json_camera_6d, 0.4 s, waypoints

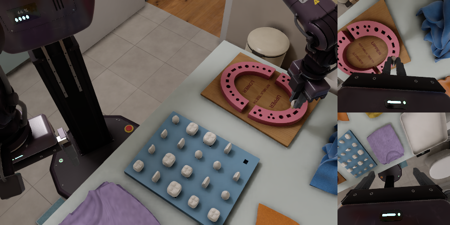R -221 106 536, 2 57 82, -87 41 -27, 110. L 367 -32 897, 2 56 83, 31 78 -54, 13. Base. Camera 831, -1 -57 -82
{"right": {"position": [-0.221, 0.106, 0.536], "rotation": [0.490, 0.710, -0.506, -0.871, 0.412, -0.267], "gripper": 0.110}, "left": {"position": [0.367, -0.032, 0.897], "rotation": [0.949, -0.268, 0.164, 0.314, 0.782, -0.538], "gripper": 0.013}, "base": [0.000, 0.000, 0.000]}

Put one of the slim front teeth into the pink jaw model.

{"right": {"position": [-0.221, 0.106, 0.536], "rotation": [0.490, 0.711, -0.504, -0.872, 0.410, -0.268], "gripper": 0.110}, "left": {"position": [0.369, -0.015, 0.923], "rotation": [0.945, -0.277, 0.174, 0.327, 0.775, -0.540], "gripper": 0.000}, "base": [0.000, 0.000, 0.001]}
